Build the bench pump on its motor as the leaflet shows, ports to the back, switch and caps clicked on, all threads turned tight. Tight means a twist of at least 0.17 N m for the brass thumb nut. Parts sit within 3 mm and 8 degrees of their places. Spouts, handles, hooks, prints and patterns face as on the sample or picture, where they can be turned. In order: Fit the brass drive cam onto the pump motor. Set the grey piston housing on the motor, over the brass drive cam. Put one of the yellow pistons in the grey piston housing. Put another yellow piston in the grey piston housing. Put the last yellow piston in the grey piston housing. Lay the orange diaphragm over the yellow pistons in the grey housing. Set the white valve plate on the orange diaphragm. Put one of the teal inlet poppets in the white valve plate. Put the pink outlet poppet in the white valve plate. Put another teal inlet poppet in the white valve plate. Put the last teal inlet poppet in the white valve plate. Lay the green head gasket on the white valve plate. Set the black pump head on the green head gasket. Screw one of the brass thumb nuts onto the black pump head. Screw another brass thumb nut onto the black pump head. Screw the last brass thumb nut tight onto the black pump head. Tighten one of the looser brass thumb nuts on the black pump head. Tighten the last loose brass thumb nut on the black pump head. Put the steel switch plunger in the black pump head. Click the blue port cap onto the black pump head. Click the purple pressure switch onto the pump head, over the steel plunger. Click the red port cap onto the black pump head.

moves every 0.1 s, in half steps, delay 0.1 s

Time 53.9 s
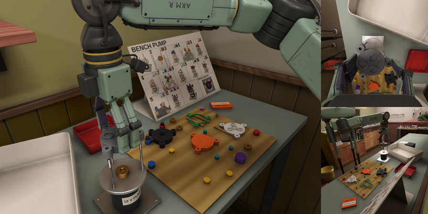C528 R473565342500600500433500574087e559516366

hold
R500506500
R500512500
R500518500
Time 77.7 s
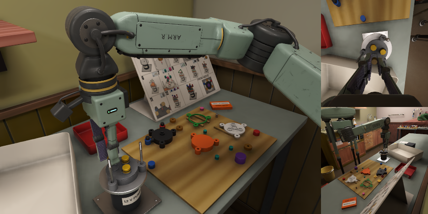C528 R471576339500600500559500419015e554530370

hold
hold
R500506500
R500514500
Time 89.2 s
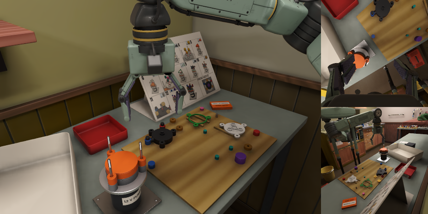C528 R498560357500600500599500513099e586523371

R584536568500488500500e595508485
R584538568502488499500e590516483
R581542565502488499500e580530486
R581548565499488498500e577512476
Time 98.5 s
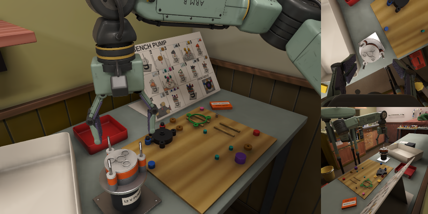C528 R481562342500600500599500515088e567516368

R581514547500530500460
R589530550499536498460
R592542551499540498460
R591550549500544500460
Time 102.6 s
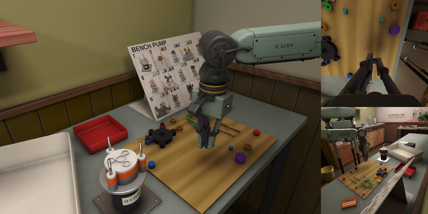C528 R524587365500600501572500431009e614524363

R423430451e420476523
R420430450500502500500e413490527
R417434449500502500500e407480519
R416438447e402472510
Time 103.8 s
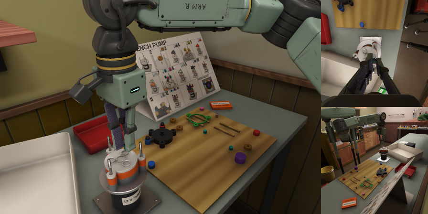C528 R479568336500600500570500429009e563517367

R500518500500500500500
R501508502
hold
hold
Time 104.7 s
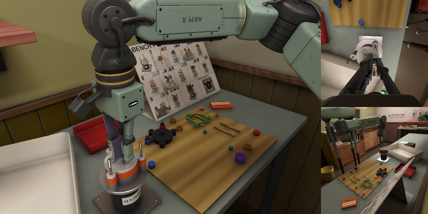C528 R479573336500600500570500429009e563519368

R499516498
R500512500
R500508500
hold
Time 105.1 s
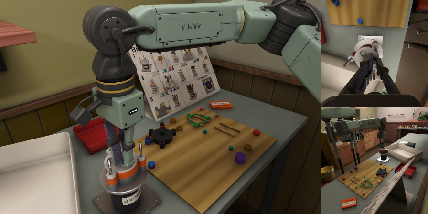C528 R479575336500600500570500429009e563520369

hold
R500502500500500500510
R500502500500500500505
hold
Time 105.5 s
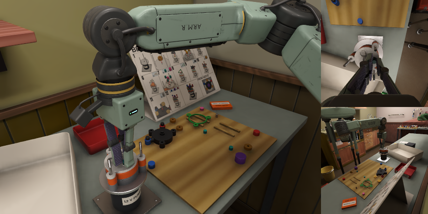C528 R479576336500600500570500429013e563520369

hold
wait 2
R501488502
R502474504
R506452513
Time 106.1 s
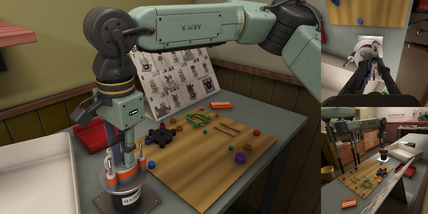C528 R479574336500600500570500429014e563519368

R515438526500498500512
R529438555500496500500
R543456579500496500500
R553476599500496500500
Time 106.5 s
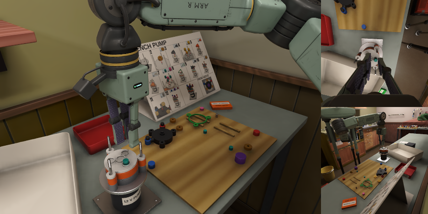C528 R483563344500600500571500430026e571516368

R556490606500494500500
R556502606499494498500
R558508605501494497500
R557514603502494499500
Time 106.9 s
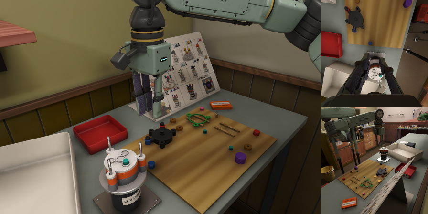C528 R494561365500600499574500433026e584520370

R556518602502494499500
R554522603500494500500
R554526603500492500500
R557528603502492499500
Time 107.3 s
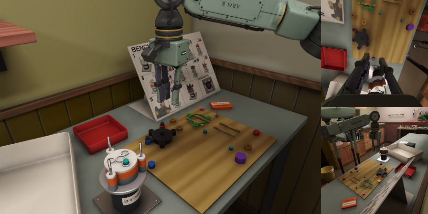C528 R505565386500600499577500436026e593526371

R556532602502492499500
R553534599502494499500
R553536599502494499500
R553538599502494499500
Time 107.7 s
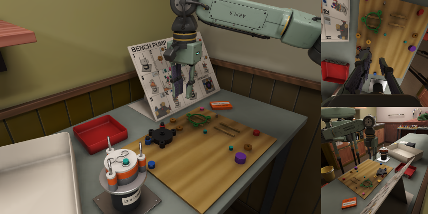C528 R517571407500600499580499440026e597531371

R552542597503492501500
R553548599503494501500
R552550597502494499500
R547554593502494499500
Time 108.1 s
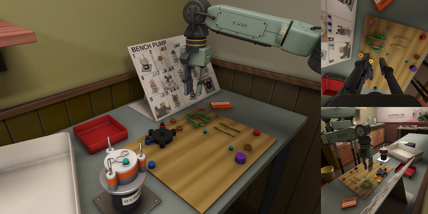C528 R528580427500600499583500444026e597537373

R545560587502494499500
R539564575
R530564561503496501500
R517552539
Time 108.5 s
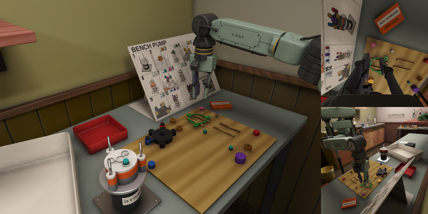C528 R537593444500600499585499447026e592543374

R506534517
R498516505
R498506501
R498502501
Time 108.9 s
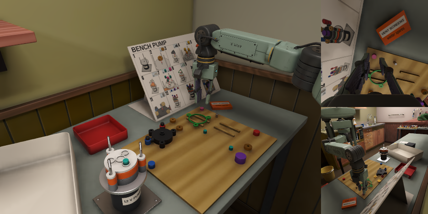C528 R539599448500600500585500448026e592546375

hold
hold
hold
R499506498
R500514500
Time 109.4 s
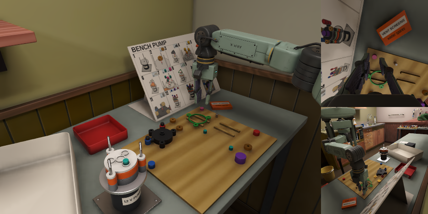C528 R539599448500600500585500448026e592546375

R500526500
R500534500
R500530500
R500520500500500500482
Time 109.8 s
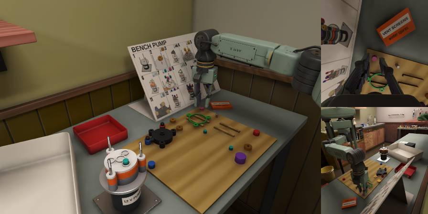C528 R539605448500600500585500448026e592549375

R500510500
hold
hold
hold
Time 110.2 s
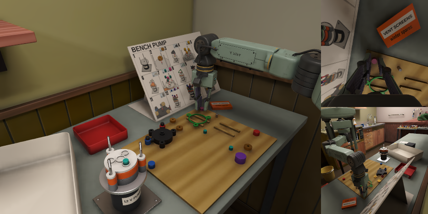C528 R539607448500600500585500448014e592549375

hold
hold
R500488500
R498474496500498500500
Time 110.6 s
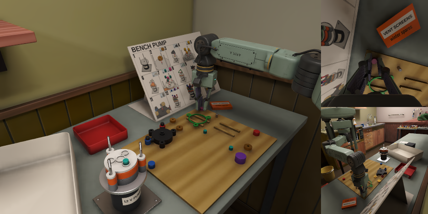C528 R539607448500600500585500448013e592549375

R488452479500494500500
R475440459500490500500
R460438435500484500500
R451446417499480498500
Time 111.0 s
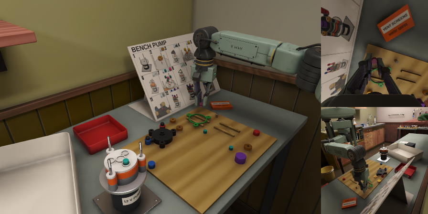C528 R535597442500600501588501452013e596544374

R445454405497476499500
R445458405497474499500
R441464402498472501500
R441468402498470501500
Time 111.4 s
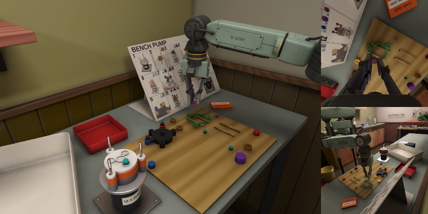C528 R524587423501600501595500468013e598539373

R440470400498468501500
R440472400497468499500
R438474399497466499500
R440476400498466501500e470466499
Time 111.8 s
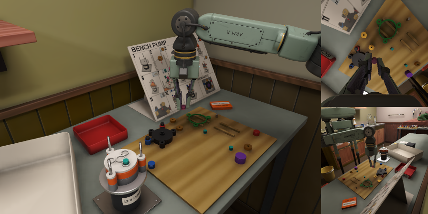C528 R512581403501600501599500490013e595535373

R439478398498466501500e468464498
R440478400498466501500
R438480401498468501500
R440482400498470501500
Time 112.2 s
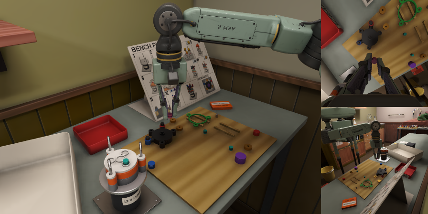C528 R500577382500600501599500514013e587530373

R440482400498470501500
R439482398498472501500
R438484396500474500500
R440486400500476500500
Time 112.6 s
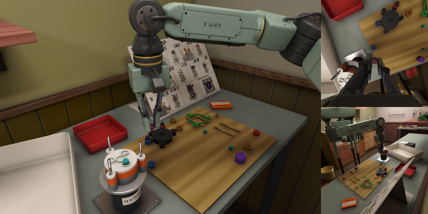C528 R488573361500600500594500534013e574527372

R444488407500480500500
R452490419498484501500
R465494441498490501500
R480498468498494501500
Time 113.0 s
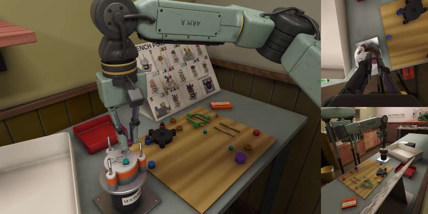C528 R477571343500600500589500546013e561524370

R490500485
hold
R499500498
hold
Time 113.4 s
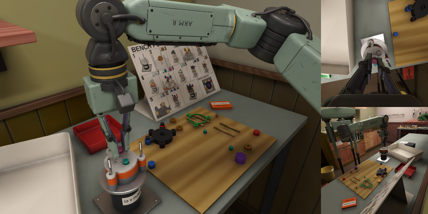C528 R475571340500600500588500548013e559524370

hold
R499506498
R499514498
R501518497
R502518499
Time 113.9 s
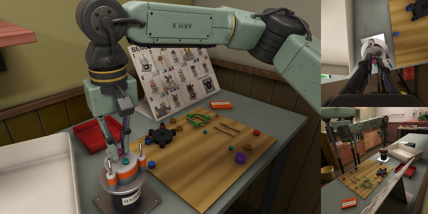C528 R475573339500600500588500548013e559525370

R500516500
R500514500
hold
hold
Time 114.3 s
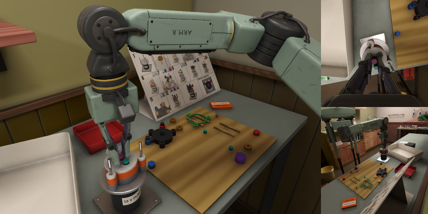C528 R475575339500600500588500548013e559526370

R500502500500500500510
R500502500500500500505
hold
hold
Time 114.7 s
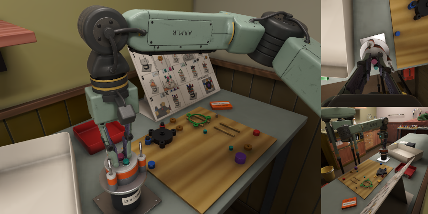C528 R475576339500600500588500548019e559527370

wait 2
R500490500
R500476500
R504452503500504500500
R512434505500510500503
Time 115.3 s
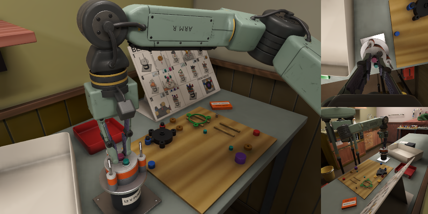C528 R475571340500600500588500547019e559524370

R530428516500516500500
R552440528500520500500
R573466545500526500500
R588492553499530498500
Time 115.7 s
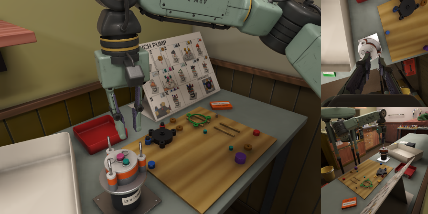C528 R485559345499600500594501534022e570519369

R593516555499532498500
R591530554499534498500
R591540554500538500500
R590544552500538500500
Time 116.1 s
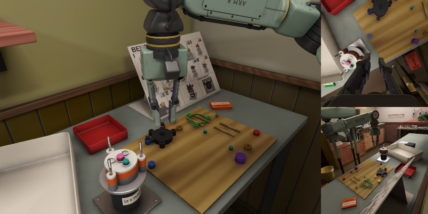C528 R504564356499600500599501510022e591522370

R586550549501538497500e597520484
R584552548501538497500e590518479
R584556548499538498500
R582556549500536500500
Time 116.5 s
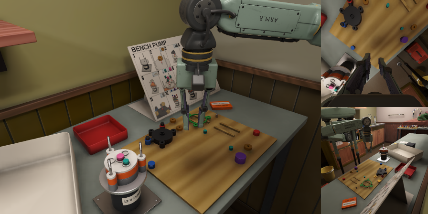C528 R521574366500600500599500483022e610528366

R581560547500534500500
R578560546500532500500
R580564546500532500500
R580564546501530497500
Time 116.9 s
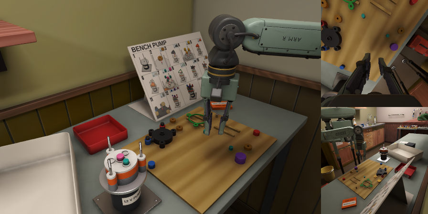C528 R537587376499600500592500461022e626535360

R568560540501522497500
R556552533502516499500
R539536521500510500500
R521520512500506500500
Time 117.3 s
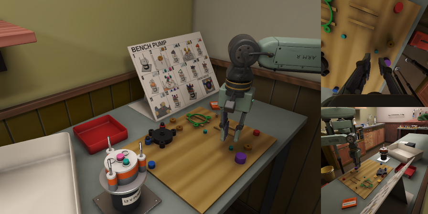C528 R549598383500600500586500449022e635541354

R511512508
hold
hold
R500500500
hold
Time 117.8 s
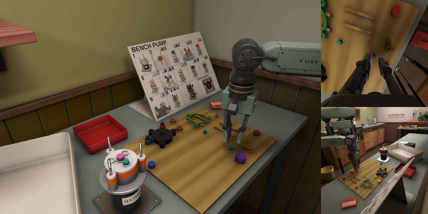C528 R551599384500600500586500448022e636541354

hold
R500506500
R500514500
R500528500
R500536500
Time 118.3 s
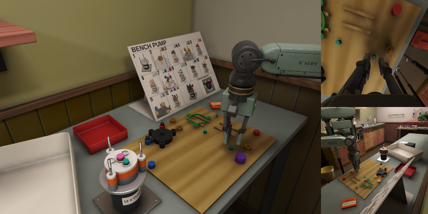C528 R551602384500600500586500448022e636543354

R500530500
R500518500500502500478
R500510500
hold
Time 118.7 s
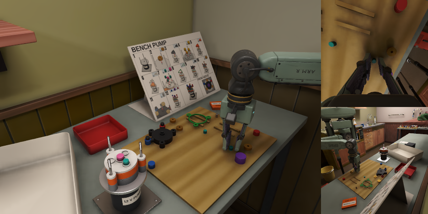C528 R551607384500600500585500447014e636545354

hold
hold
R500488500
R496474497
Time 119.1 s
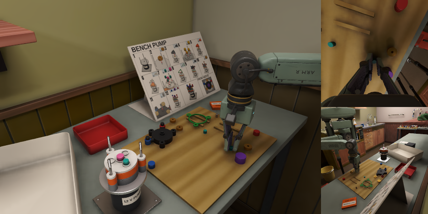C528 R551606384500600500585500447009e636545354

R482452491
R464438480
R443426470
R429424463500502500500
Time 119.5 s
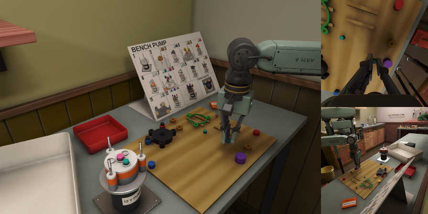C528 R544594380500600500585500447009e631538357

R420428459
R417432458500502500500
R416434456500502500500
R414438455498504501500
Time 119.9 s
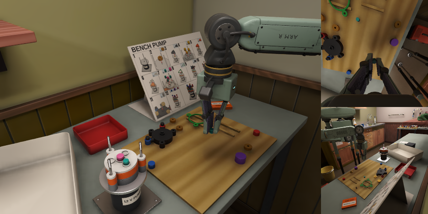C528 R527580371501600500584500446009e616528363

R410442453
R410446453500502500500
R407448452501502502500
R407452450501504502500
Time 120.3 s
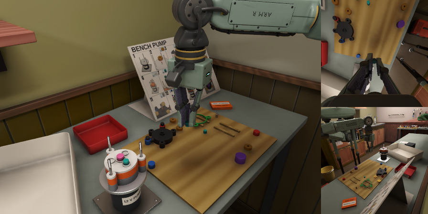C528 R509568362501600500583500444009e598519367

R405460451
R402466450e392498510
R399482447498502501500e387510510
R404500449e394508502
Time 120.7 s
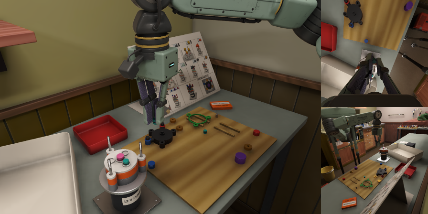C528 R489561351501600500582499443009e576516369

R423526460501502502500
R448546472
R474548488
R489536496
